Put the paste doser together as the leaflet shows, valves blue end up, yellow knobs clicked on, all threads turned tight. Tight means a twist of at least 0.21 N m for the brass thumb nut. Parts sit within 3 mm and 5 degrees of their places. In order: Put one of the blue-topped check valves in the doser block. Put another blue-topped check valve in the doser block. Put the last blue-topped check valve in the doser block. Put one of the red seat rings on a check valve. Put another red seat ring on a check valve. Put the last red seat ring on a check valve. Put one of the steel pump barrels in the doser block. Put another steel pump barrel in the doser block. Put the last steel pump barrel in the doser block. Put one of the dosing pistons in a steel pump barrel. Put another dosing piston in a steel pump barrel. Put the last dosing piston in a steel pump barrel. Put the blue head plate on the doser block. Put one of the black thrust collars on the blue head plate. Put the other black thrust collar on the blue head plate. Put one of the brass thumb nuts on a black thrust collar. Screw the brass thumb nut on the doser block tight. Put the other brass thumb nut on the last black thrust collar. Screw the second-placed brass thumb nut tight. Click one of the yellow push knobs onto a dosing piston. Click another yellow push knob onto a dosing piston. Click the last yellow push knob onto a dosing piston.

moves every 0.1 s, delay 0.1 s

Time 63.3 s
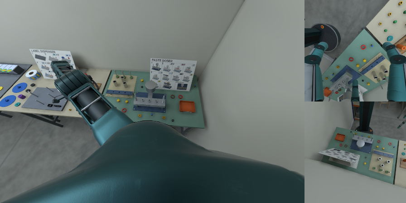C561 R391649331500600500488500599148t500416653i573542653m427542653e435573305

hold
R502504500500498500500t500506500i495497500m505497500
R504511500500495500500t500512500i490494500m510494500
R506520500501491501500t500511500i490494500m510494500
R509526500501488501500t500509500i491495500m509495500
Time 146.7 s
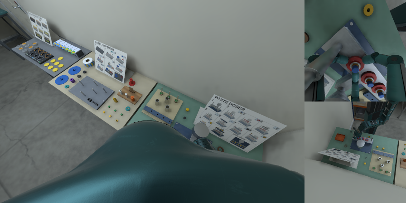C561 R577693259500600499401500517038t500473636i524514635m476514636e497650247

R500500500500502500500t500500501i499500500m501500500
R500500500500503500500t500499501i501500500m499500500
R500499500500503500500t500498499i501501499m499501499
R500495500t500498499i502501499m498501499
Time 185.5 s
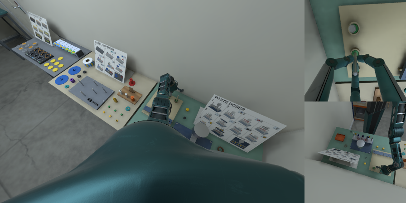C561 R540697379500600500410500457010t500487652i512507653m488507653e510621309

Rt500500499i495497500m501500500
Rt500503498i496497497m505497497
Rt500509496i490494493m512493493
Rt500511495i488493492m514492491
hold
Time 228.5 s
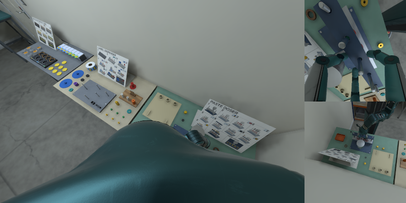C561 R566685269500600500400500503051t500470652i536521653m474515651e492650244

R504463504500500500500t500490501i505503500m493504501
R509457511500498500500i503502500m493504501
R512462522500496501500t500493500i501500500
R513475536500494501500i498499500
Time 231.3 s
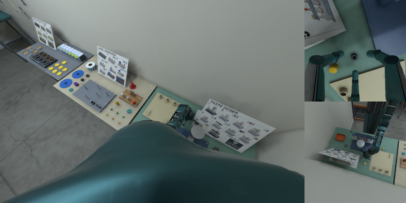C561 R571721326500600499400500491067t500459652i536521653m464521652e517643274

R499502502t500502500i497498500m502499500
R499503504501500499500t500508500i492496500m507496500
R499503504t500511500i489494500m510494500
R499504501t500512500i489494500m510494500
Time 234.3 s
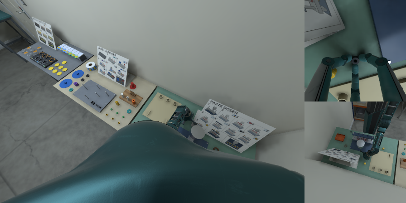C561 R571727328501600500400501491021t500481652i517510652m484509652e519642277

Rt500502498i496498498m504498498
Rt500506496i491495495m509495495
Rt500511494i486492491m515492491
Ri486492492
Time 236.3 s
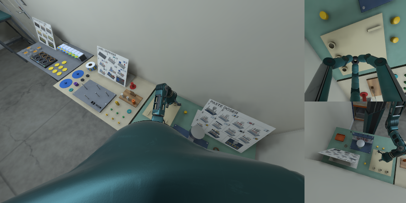C561 R533692350501600500401501483016t500484652i514508651m486508652e503641284

R462475522500497500500
R462475522500497500500
R461476522500497501500
R461476522499496501500
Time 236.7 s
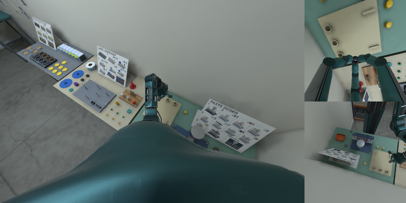C561 R514680361501600500402501480016t500484652i514508651m486508652e497636293

R462478521499495500500
R469482518500495500500
R478488513501496501500
R488494506
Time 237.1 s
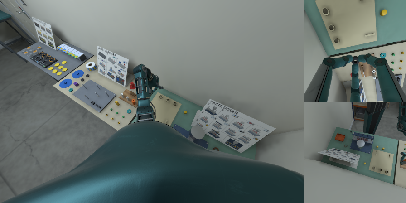C561 R500671370501600500403501474016t500484652i514508651m486508652e490629302

hold
hold
hold
hold
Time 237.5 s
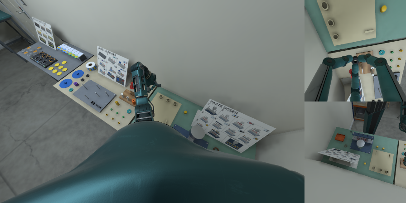C561 R495669372500600500404500471016t500484652i514508651m486508652e488628304

B494500497
B485500492
B474500487
B463501482
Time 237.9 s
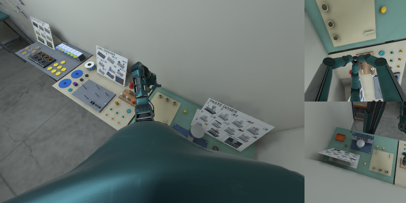C561 R495669371500600500404500472016t500484652i514508651m486508652e489628301

B454501476
R502497496 B447501473
B441501470
B437502467
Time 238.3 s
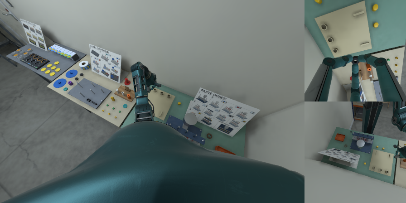C561 R495669372500600500404500472016t500484652i514508651m486508652e488628304

B435502465
B435502466
B436502467
B439502469
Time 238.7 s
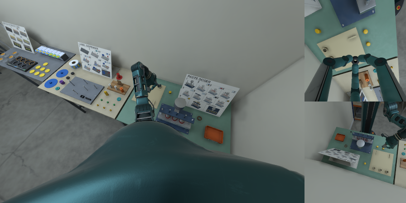C561 R496669372500600500404500472016t500484652i514508651m486508652e490628300

B444502472
B451501475
B460501480
B469501484
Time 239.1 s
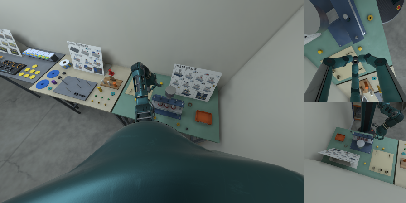C560 R496668373500600501404500472016t500484652i514508651m486508652e488628305

R498502503499500499500t500511495i488492494m513491493 B479500489
B490500496
R499501503
hold
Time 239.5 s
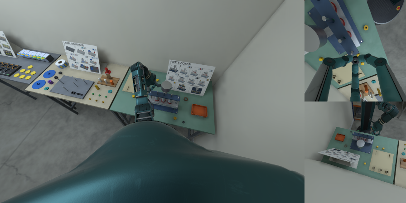C560 R495668373501600501404501471016t500484652i515509652m486508652e488628305

hold
hold
hold
hold
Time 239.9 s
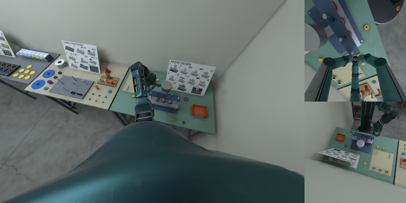C561 R496669372501600500404501472016t500484652i515509652m486508652e488627303

hold
Ri487492493m513491492
hold
hold
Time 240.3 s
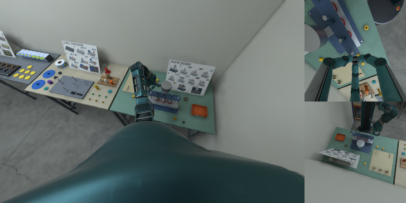C561 R495668372501600500404501472016t500484652i515508652m486508652e488627304

R502505501
R503512502500501501500
R504514504
R504512505500501500500
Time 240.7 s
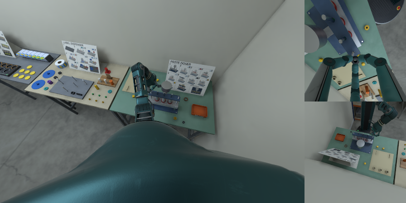C561 R496670373501600500404501472016t500484652i515509652m486508652e489627304

R502507504
hold
hold
hold
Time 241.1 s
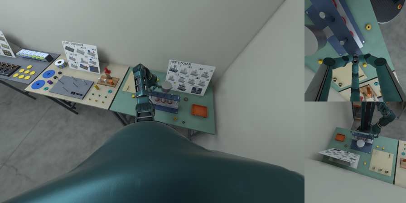C561 R497675374500600500404500473016t500484652i515508652m486508652e489627304

hold
R500501500
hold
hold
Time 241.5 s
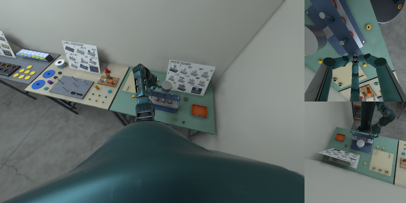C561 R497675374500600500404500473016t500484652i515509652m486508652e489627305

hold
R500501501
R500503501
R500506501
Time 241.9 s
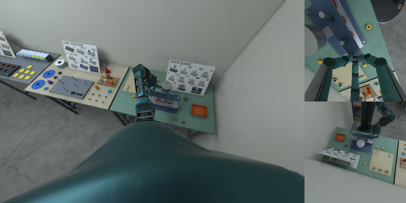C561 R497675374500600500404500473016t500484652i515509652m486508652e489627305

R500508500
R500510500i487491493m513492493
R500511500i487491493m513492493
R500510500i487491493m513492493
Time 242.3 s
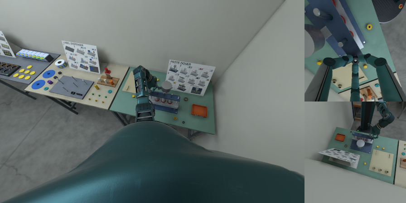C561 R497679374500600500404500473016t500484652i515509652m486508652e489627305

R500508500i487491493m513492493
R500505500i487491493m513492493
Ri487491493m513492493
Ri487491493m513492493
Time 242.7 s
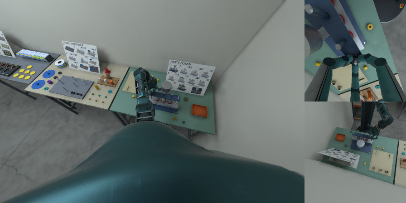C561 R497682374500600500404500473016t500484652i515508652m486508652e489627304

Ri487491493m513491493
Ri487491493m513491493
Ri487491492m513491492
Ri487491492m513491492
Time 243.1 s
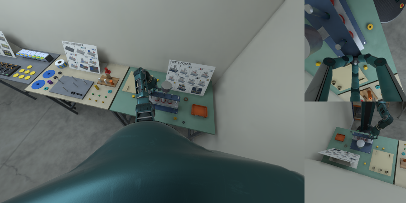C561 R497682374500600500404500473016t500484652i515508652m486508652e489627304

Ri487491492m513491492
Rt500508497i490493495m510493495
R500500500500502500500t500503499i497498499m503498499
R500500500500503500500t500499500i501500500m499500500
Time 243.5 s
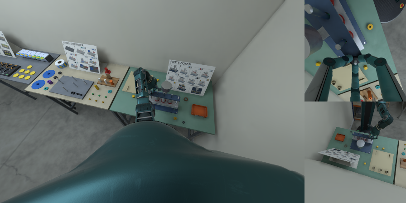C561 R497682374500600500404500473017t500483652i515508652m486508652e489627304

R499500500500503500500i501501500m499501500
R499499500500502500500t500498499i501501499m499501499
R500494500500501500500t500498499i502501499m498501499
R500486499t500496500i503502500m497502500
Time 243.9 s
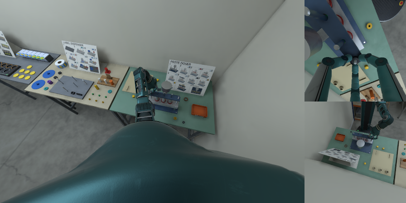C561 R497682374500600500403500477021t500481652i517510652m484509652e489627305

R499477494500501500500
R499473486m497502501
R504484471500501500500t500498501
R511501457i501501500
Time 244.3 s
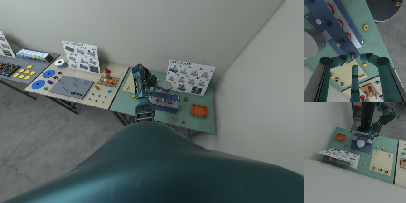C561 R497672370500600501402500478028t500478652i519511652m481511652e489628303

R521514455499500500500
R528521460499499500500
R532526465
R535527469499499500500
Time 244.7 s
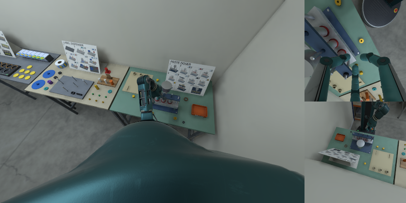C561 R506678352500600500403500478030t500477653i520512652m480511652e493640287

R537527472500498500500
R538527475500498500500
R540527477
R541527478500499499500
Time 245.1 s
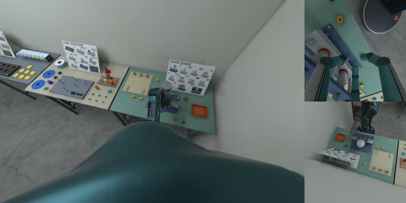C561 R521689340499600500403499476030t500477653i520512652m480511652e499646272

R542527480
R543527482
R543526484
R544526485
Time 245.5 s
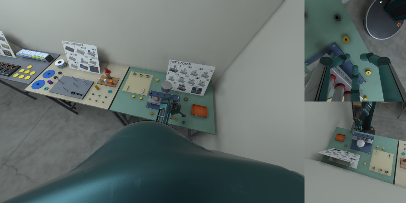C561 R539701331500600500403500475030t500476653i520512652m480511652e503648264

R545526487
R544525488500501499500
R541523490500502499500
R537521493501502499500
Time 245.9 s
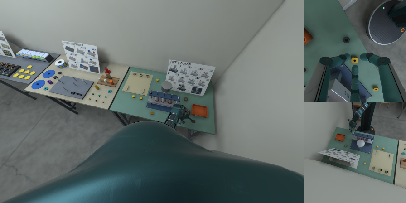C561 R561714324499600499403499476030t500476653i520512652m480511652e508647265

R527517496
R518511498500501499500
R509505500
hold
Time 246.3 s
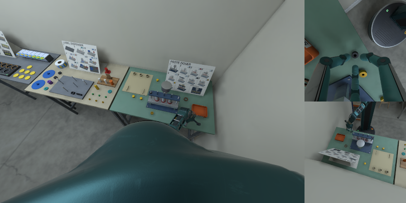C561 R572720322500600500403500478030t500476653i520512652m480511652e514645268

hold
hold
R500500500
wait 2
R499507500
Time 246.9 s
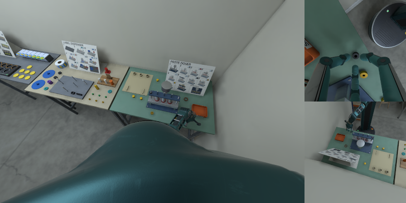C561 R572721322500600500403500478030t500476653i520512652m480511652e515645269

R498514499
R498514500
R499511500
R500508500
